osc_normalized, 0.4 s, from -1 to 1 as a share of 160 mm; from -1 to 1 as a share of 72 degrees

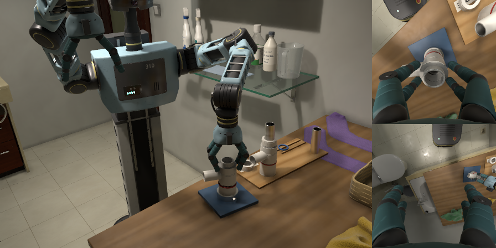R 504 -200 467, 0 0 -100, 0 100 0, 112, tips 19 -66 131, 19 66 131, -19 66 131, -19 -66 131. L 560 138 133, 0 0 -100, 35 94 0, 51, tips 18 34 131, 19 -33 131, -19 -33 131, -19 33 131. Base. Camera 1313 -256 680, -85 30 -43, 36 93 -6

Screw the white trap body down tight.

[0.000, 0.000, 0.000, 0.000, 0.000, 0.000, -1.00, 0.000, 0.000, 0.000, 0.000, 0.000, 0.000, 0.000, 0.000, 0.000, 0.000, 0.000, 0.000, 0.000, -0.005, -0.002, -0.006, 0.001, 0.445, 0.27, 0.000, -0.032, 0.000, 0.000, 0.033, 0.006, 0.000, 0.031, 0.000, 0.000, -0.030, 0.006, 0.000, 0.000, 0.000]
